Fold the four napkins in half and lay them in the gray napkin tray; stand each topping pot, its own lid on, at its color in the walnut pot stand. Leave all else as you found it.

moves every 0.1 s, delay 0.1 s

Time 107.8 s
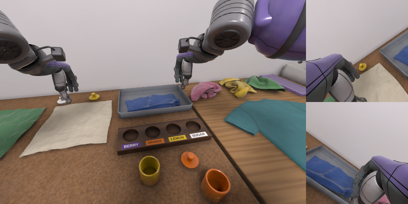C535 R524547353497599513480486597024t515527624i521567625m504567625r487567621e598501288 L430552343498600508520508402048t515484624i521422625m504422625r487421622e388523258 E488535

L462517500499500500500
L463521500498500500500
L464526500
L467529500499500500500e494508488
L469530500498499500500
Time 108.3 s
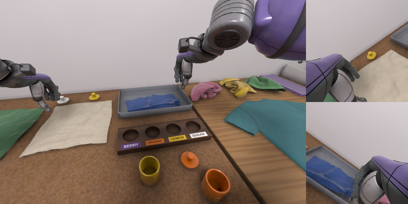C535 R524547353497599513480486597024t515527624i521567625m504567625r487567621e598501288 L410563343499600505520505402048t515484624i521422625m504422625r487421622e383529250 E488535

L474528500
L479524500499500500500
L484519500
L490513500
L495507499
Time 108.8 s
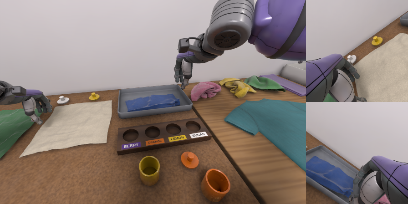C535 R524547353497599513480486597024t515527624i521567625m504567625r487567621e598501288 L397576343500600502520502402048t515484624i521422625m504422625r487421622e381533246 E488535

L498502500
hold
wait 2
R501499500
R503497500500500501500
R507493501501500502500
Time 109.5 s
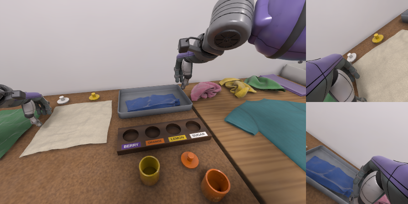C535 R524547353497599513480486597024t515527624i521567625m504567625r487567621e598501288 L395578343499600502520502402048t515484624i521422625m504422625r487421622e381534245 E488535

R511489501501500503500
R514486501501500504500
R518483501502500506500
R522479500503499507500e519505480
R525476499504499508500e521507477
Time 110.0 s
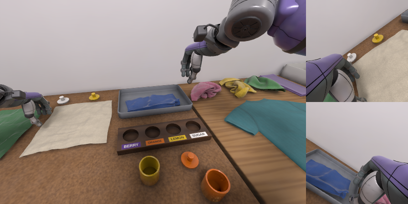C535 R530541354491598515481483597024t515527624i521567625m504567625r487567621e604503283 L395578343499600502520502402048t515484624i521422625m504422625r487421622e381534245 E488535

R529474498504500510500e522511475
R533475498504501511500e523517474
R541478497503505513500e523521472
R548486497500510514500e522526472
R551498496496515516500e519528473
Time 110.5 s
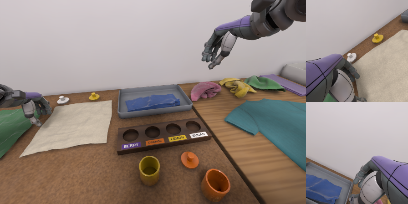C535 R546527353473594523487473595024t515527624i521567625m504567625r487567621e615510269 L395578343499600502520502402048t515484624i521422625m504422625r487421622e381534245 E488535

R549509496493518517500e515530476
R545517495490519519500e512535480
R538524495488518520500
R529528496487517521500e504541491 Le501499500
R517531497487514522500e500544496
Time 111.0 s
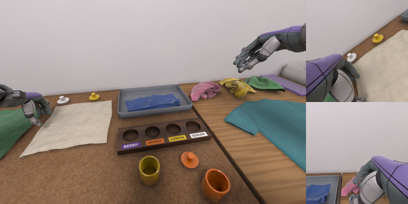C535 R569532351450583523525489596024t515527624i521567625m504567625r487567621e623528257 L395578343499600502520503402048t515484624i521422625m504422625r487421622e381534245 E488535

R503534498486512524500e494548505
R491537501484509523500e489548511
R479535507485505521500e483545519
R470539514487500517500e477543526
R459544520488496512500e470541533
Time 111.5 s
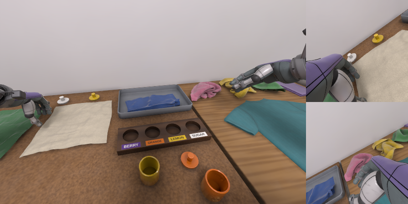C535 R568549351423562515539528588024t515527624i521567625m504567625r487567621e619553261 L395578343499600502520503402048t515484624i521422625m504422625r487421622e381534245 E488535

R447545524490493507500e463536538
R433540524492490504500e457528542
R422533521494486500500
R415525515497484496500
R410517509499483493500e447502544
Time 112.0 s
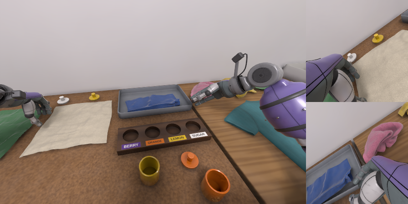C535 R537570361415552492521547585024t515527624i521567625m504567625r487567621e598569282 L395578343499600502520503402048t515484624i521422625m504422625r487421622e381534245 E488535

R407513503500482490500e445493542
R410508498503482488500r499508503e445487537
R417504492505483486500r499509504e447482531
R425496490508484485500r500502501e449475527
R432493488511485484500e451471523
